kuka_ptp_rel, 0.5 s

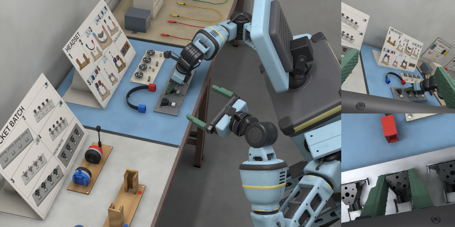R joints 114 71 -81 119 -117 82 69, 532 -381 35, 39 -15 -91, -34 -94 1, 30. L joints 98 48 -17 135 -107 63 49, 479 149 393, 67 -74 -7, -67 -64 36, 110. Torso joints 264. Base. Camera 684 1286 1350, -7 -75 -66, -100 7 3

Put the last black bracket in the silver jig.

R: PTP_REL {A1 -0.02, A2 -0.08, A3 0.02, A4 -0.07, A5 0.01, A6 0.01, A7 0.04}
R: GRIP(45.3)
